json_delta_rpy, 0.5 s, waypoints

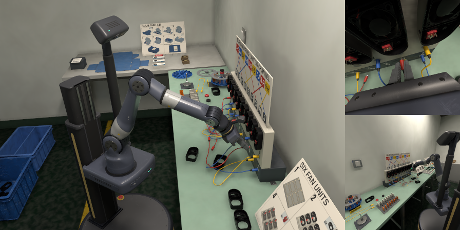R 640 236 123, 53 39 -75, 60 -80 0, 11. Base. Camera 1049 -874 956, -51 70 -49, 83 56 -6

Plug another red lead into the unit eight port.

{"arm": {"position": {"x": 2.2, "y": 1.3, "z": -1.6}, "rotation": {"roll": 0.0, "pitch": 0.0, "yaw": -0.1}, "grip": 0.00}}
